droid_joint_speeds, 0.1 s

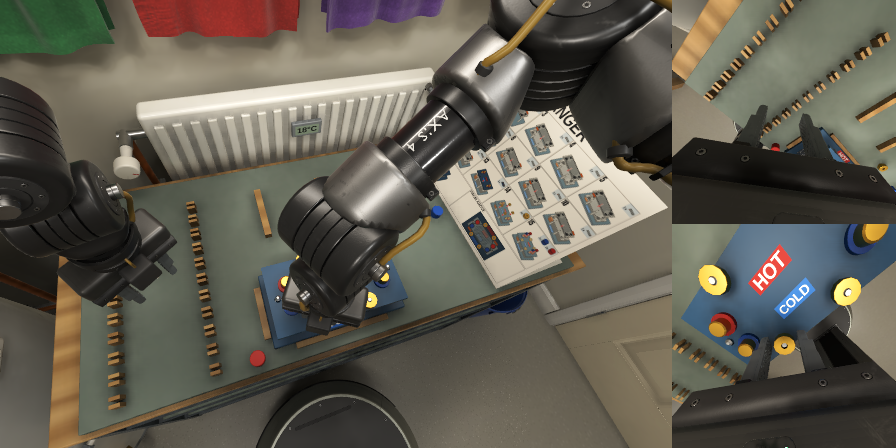R joints 96 -8 -123 110 -56 -5 -124, 370 1 104, 0 0 -100, -52 -85 0, 37. L joints 105 27 -130 111 -55 2 -155, 482 230 155, 0 0 -100, 57 -82 0, 46. Torso joints 814. Base. Camera 267 73 638, 42 -25 -87, -32 -94 12

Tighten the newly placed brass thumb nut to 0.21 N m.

[0.00, 0.00, 0.00, 0.01, 0.00, -0.01, -0.01, 1.00, 0.00, 0.00, 0.00, 0.00, 0.00, 0.00, 0.00, 0.58, 0.000, 0.000, 0.000, 0.00]
